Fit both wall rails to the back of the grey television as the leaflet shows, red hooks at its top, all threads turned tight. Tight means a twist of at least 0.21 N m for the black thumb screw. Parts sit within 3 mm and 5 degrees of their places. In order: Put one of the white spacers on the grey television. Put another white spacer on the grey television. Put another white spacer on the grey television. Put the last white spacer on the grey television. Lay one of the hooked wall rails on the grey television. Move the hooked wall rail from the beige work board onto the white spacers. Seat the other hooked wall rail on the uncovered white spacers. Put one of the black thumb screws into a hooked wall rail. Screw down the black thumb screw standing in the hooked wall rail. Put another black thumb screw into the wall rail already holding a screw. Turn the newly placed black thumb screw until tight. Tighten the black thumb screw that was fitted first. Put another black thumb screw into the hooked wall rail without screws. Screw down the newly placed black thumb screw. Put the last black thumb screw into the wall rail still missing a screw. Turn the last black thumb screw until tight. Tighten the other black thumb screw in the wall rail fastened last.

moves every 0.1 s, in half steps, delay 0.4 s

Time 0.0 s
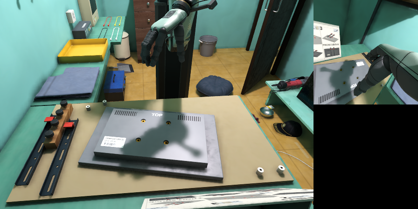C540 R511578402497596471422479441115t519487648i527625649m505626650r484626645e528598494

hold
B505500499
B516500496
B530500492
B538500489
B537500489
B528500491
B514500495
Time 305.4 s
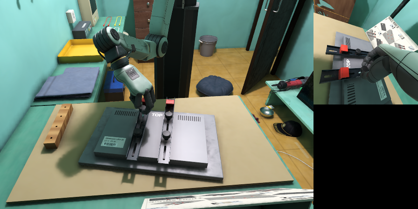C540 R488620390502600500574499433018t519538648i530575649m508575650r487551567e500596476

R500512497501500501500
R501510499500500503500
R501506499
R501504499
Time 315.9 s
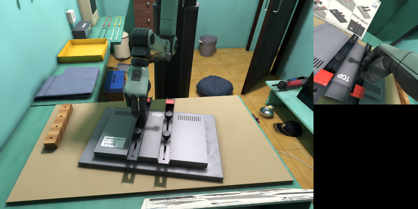C540 R488624390501600500472500404018t518538648i531575649m508574648r487550569e515602494

R503500497501576501500t504513496
R501500496501580501500t503512496
R501500496500584500500t503513496
R501500496500578500500t503511498i499495499m500497499
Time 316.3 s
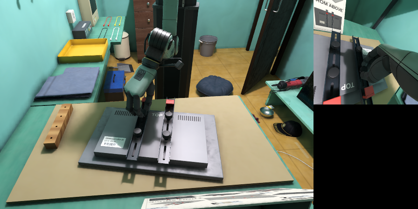C540 R488624390500600500427500432018t519538648i531575649m508574649r487552567e517602493

R500498497501542501500t501504500i500498500m500499500
R500498497501498501500t501500500i500501500m500501500
R499500499500458500500t501500500
R500500500500428500500t501499500i500501500m500501500
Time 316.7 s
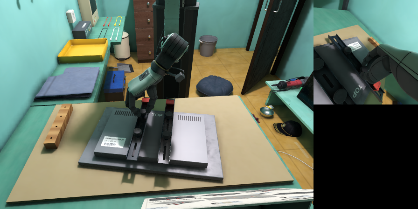C540 R488625390500600499401500485018t519537648i531575649m508574648r487552567e519600481

R500500500500418500500i500502500m500501500
R499500501499422499500t500498499i500503500m500502500
R499500501499426499500t500498499i500502500m500502500
R499500501497430500500
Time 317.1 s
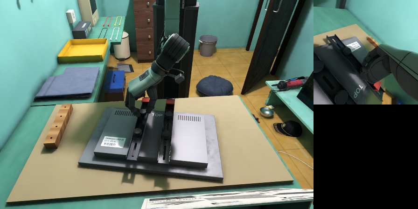C540 R488624390500600500403500474021t519536649i531576649m508576649r487552567e519599479

R499500501497432500500t500498500i500501500m500501500r500498504
R499500501500432500500m500502500r500499506
R499500501500434500500t500499501i500501500m500502501r500499506
R499500499499432499500t500499501r500499506
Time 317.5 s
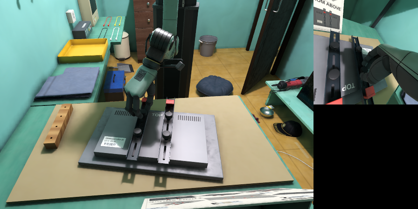C540 R488624390500600501434501425026t519534648i531579650m508578649r487552567e517602491

R500500500500432497500r500498505
R499500501501430499500i500501500r500498505
R497500500500426500500r500499503
R499500499500422500500t500502500i500499500m500498500
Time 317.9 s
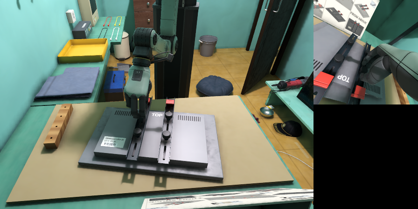C540 R488624390500600500481500402029t519532648i531580650m508580650r487550574e515602495

R499502499501420499500t500506500i500496500m500495500
R499500499501418499500m500495500
R499498499501432499500t500501500i500496500m500496500
R500500500501460499500t500503499i499500500m500499499
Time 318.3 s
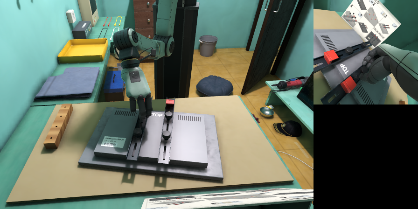C540 R488624390499600500536500407030t519532649i531581650m508580650r487548580e509601488

R501500501503492500500t501511497i499498499m500497498r500501498
R501500501503518500500t502517495i499494498m500494497r500500496
R501500501500546500500t502521494i499492498m500492497
R501500501500572500500t503522493i499491498m500492497r500500496
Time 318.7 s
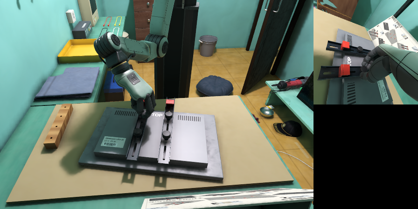C540 R487624389500600499579499438022t519535649i531576650m508575650r487548580e501596476

R504500501500582500500i499491497m500491497r500500497
R503500500500580500500t503520494m500492497r500500497
R503500500500578500500t504518495i499493498r500501497
R503500500499574501500t504517495m499493497r500501497
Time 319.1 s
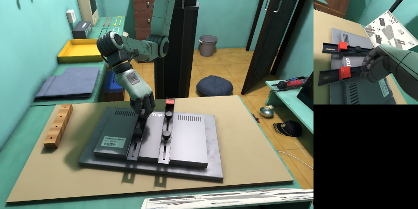C540 R487624390500600500563500423018t519538648i530576649m508574649r487548576e502597478

R503500500499570501500t504516496i499495499m499494498r500501497
R504500498500570500500t504515496r500501497
R503500497501570501500t504513496m500495498
R503500497501570501500t504512497i499495499r500501498
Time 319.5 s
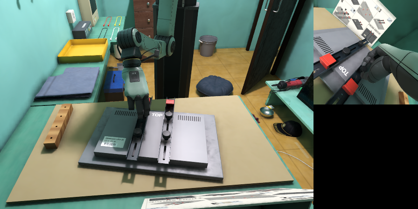C540 R487624390501600500509500400018t518538648i531575649m508574649r487549572e511601490

R503500497499570501500i499496499m500496499r500502499
R503500497499570501500t504511497
R503500497500574500500m500497499
R503500497500578500500
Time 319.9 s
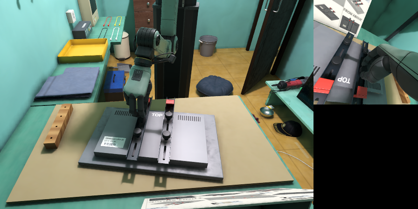C540 R487624390500600501457501410018t518537648i531575650m507573649r487550568e516603495

R501500496501580501500t503510498
R501500496501584501500
R501500496501576501500
R501500496501544501500
